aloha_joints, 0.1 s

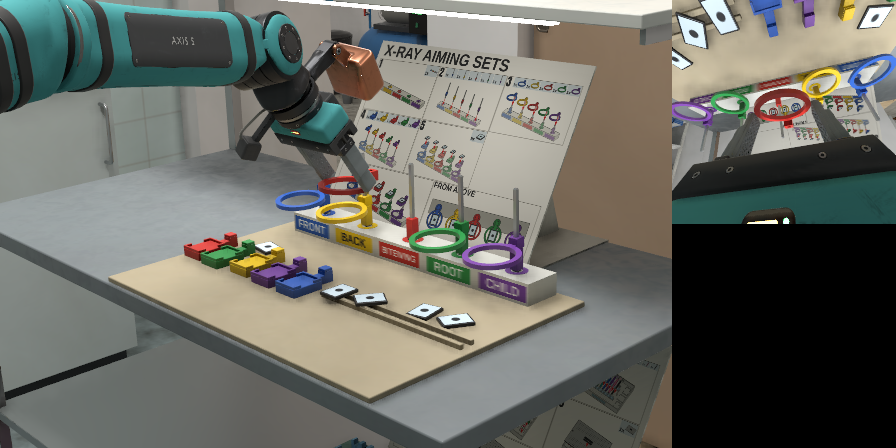R joints -40 -6 106 -14 47 25, 593 387 150, 53 20 -82, -36 93 0, 73. Camera 92 -961 545, 32 90 -31, 94 -35 -4
[-0.691, -0.100, 1.846, -0.252, 0.828, 0.438, 0.66]

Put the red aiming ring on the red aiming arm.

[-0.639, -0.051, 1.762, -0.208, 0.845, 0.369, 0.57]
